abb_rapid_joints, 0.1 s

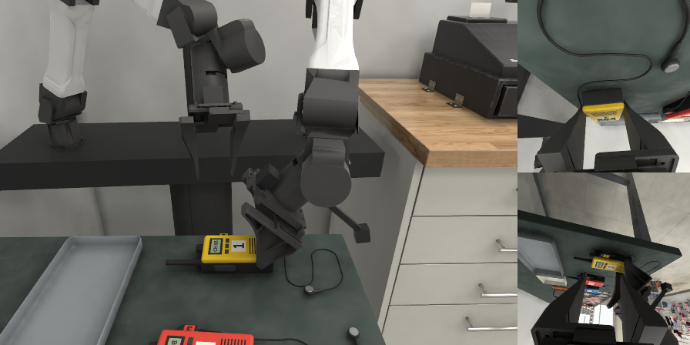R joints 59 24 92 41 119 47, 335 48 114, 59 4 -81, -9 100 -1, 54. L joints 14 35 97 41 49 -77, 441 120 26, -7 -66 -75, 100 -8 -2, 58. Camera 885 62 393, -88 10 -46, 10 99 2
T_ROB_R: MoveAbsJ [58.6,24.3,92.2,40.5,118.7,47.3], vmax, fine, tool0;
T_ROB_R: g_MoveTo 54.0;
T_ROB_L: MoveAbsJ [14.5,35.3,96.6,40.9,49.3,-77.0], vmax, fine, tool0;
T_ROB_L: g_MoveTo 57.6;

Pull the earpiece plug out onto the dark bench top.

T_ROB_R: MoveAbsJ [55.4,24.1,100.0,28.9,119.7,40.6], vmax, fine, tool0;
T_ROB_L: MoveAbsJ [14.4,38.0,91.7,44.5,48.6,-71.3], vmax, fine, tool0;
T_ROB_L: g_MoveTo 47.6;
